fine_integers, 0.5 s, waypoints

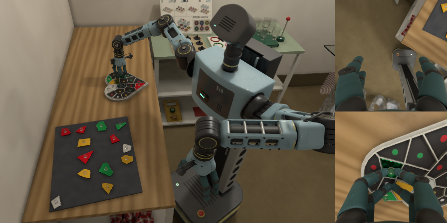R 206 -693 36, 7 0 -100, 2 100 0, 9, tips 19 -12 130, 19 13 130, -19 6 128, -19 -5 128. L 405 245 285, 0 0 -100, 0 -100 0, 112, tips 19 66 131, 19 -66 131, -19 -66 131, -19 66 131. Base. Camera 754 520 995, -44 -56 -70, -81 58 4
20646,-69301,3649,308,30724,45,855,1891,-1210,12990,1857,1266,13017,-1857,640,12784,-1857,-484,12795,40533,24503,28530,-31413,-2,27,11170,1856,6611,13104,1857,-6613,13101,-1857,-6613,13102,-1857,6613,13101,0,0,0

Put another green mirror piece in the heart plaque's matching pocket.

20594,-69299,4455,310,30726,36,2089,1892,-2059,13022,1857,2111,13048,-1857,1497,12861,-1857,-1497,12880,40547,24508,28523,-31423,-2,14,11170,1856,6611,13104,1857,-6613,13101,-1857,-6612,13102,-1857,6613,13101,1,0,1
